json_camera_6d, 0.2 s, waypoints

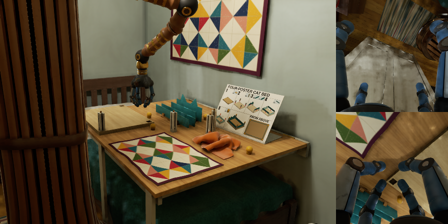R -154 -52 1752, -2 96 29, -53 -25 81, 45, tips 0 -32 179, 32 0 178, 0 33 179, -32 0 178. L -1028 -217 1906, -2 96 29, 98 -4 20, 195, tips 0 110 179, 110 0 179, 0 -110 179, -110 0 179. Base. Camera 645, 2 -96 -29
{"right": {"position": [-0.154, -0.052, 1.752], "rotation": [-0.850, 0.137, -0.508, -0.526, -0.254, 0.812], "gripper": 0.045, "thumb": [0.000, -0.032, 0.179], "index": [0.032, 0.000, 0.178], "middle": [0.000, 0.033, 0.179], "ring": [-0.032, 0.000, 0.178]}, "left": {"position": [-1.028, -0.217, 1.906], "rotation": [-0.203, -0.285, 0.937, 0.979, -0.043, 0.199], "gripper": 0.195, "thumb": [0.000, 0.110, 0.179], "index": [0.110, 0.000, 0.179], "middle": [0.000, -0.110, 0.179], "ring": [-0.110, 0.000, 0.179]}, "base": [0.000, 0.000, 0.000]}

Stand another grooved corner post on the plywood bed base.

{"right": {"position": [-0.107, -0.054, 1.759], "rotation": [-0.842, 0.144, -0.520, -0.539, -0.252, 0.804], "gripper": 0.046, "thumb": [0.000, -0.032, 0.178], "index": [0.033, 0.000, 0.178], "middle": [0.000, 0.032, 0.179], "ring": [-0.034, 0.000, 0.178]}, "left": {"position": [-1.028, -0.217, 1.906], "rotation": [-0.203, -0.286, 0.936, 0.979, -0.044, 0.199], "gripper": 0.195, "thumb": [0.000, 0.110, 0.179], "index": [0.110, 0.000, 0.179], "middle": [0.000, -0.110, 0.179], "ring": [-0.110, 0.000, 0.179]}, "base": [0.000, 0.000, 0.001]}
